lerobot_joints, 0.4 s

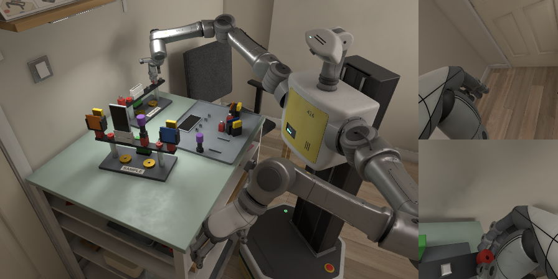R joints 98 100 -112 72 -105 74 -95, 500 -767 137, 0 0 -100, -3 -100 0, 17, tips 16 33 134, 29 65 135, 8 69 135, -11 46 60. L joints 66 86 -48 126 72 -76 60, 604 338 233, 0 0 -100, -100 0 0, 104, tips 9 10 133, 25 -112 135, 6 -113 135, -11 -113 131. Torso joints 625. Base. Camera 784 713 872, -30 -74 -61, -93 38 0
{"right_j1.pos": 97.5, "right_j2.pos": 100.2, "right_j3.pos": -112.2, "right_j4.pos": 71.7, "right_j5.pos": -104.9, "right_j6.pos": 73.8, "right_j7.pos": -94.9, "right_grip.pos": 16, "right_thumb_x.pos": 15.8, "right_thumb_y.pos": 33.4, "right_thumb_z.pos": 133.6, "right_index_x.pos": 28.5, "right_index_y.pos": 64.6, "right_index_z.pos": 135.1, "right_middle_x.pos": 8.4, "right_middle_y.pos": 68.8, "right_middle_z.pos": 135.1, "right_ring_x.pos": -11.2, "right_ring_y.pos": 46.4, "right_ring_z.pos": 59.8, "left_j1.pos": 65.7, "left_j2.pos": 86.0, "left_j3.pos": -48.2, "left_j4.pos": 126.5, "left_j5.pos": 72.5, "left_j6.pos": -76.2, "left_j7.pos": 59.8, "left_grip.pos": 100, "left_thumb_x.pos": 8.8, "left_thumb_y.pos": 9.9, "left_thumb_z.pos": 133.1, "left_index_x.pos": 24.9, "left_index_y.pos": -112.4, "left_index_z.pos": 134.9, "left_middle_x.pos": 6.5, "left_middle_y.pos": -112.6, "left_middle_z.pos": 135.3, "left_ring_x.pos": -11.3, "left_ring_y.pos": -113.2, "left_ring_z.pos": 131.3, "t1.pos": 624.6, "forward.pos": 0.0, "left.pos": 0.0, "turn_left.pos": 0.0}

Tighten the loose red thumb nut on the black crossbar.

{"right_j1.pos": 97.6, "right_j2.pos": 100.3, "right_j3.pos": -112.2, "right_j4.pos": 71.9, "right_j5.pos": -104.9, "right_j6.pos": 74.0, "right_j7.pos": -94.8, "right_grip.pos": 6, "right_thumb_x.pos": 15.8, "right_thumb_y.pos": 32.5, "right_thumb_z.pos": 133.5, "right_index_x.pos": 28.5, "right_index_y.pos": 65.4, "right_index_z.pos": 135.0, "right_middle_x.pos": 8.6, "right_middle_y.pos": 68.8, "right_middle_z.pos": 135.1, "right_ring_x.pos": -11.1, "right_ring_y.pos": 45.8, "right_ring_z.pos": 59.9, "left_j1.pos": 65.7, "left_j2.pos": 86.1, "left_j3.pos": -48.2, "left_j4.pos": 126.5, "left_j5.pos": 72.5, "left_j6.pos": -76.2, "left_j7.pos": 59.8, "left_grip.pos": 100, "left_thumb_x.pos": 8.8, "left_thumb_y.pos": 9.9, "left_thumb_z.pos": 133.1, "left_index_x.pos": 24.9, "left_index_y.pos": -112.4, "left_index_z.pos": 134.9, "left_middle_x.pos": 6.5, "left_middle_y.pos": -112.6, "left_middle_z.pos": 135.3, "left_ring_x.pos": -11.3, "left_ring_y.pos": -113.2, "left_ring_z.pos": 131.3, "t1.pos": 624.6, "forward.pos": 0.0, "left.pos": 0.1, "turn_left.pos": 0.0}
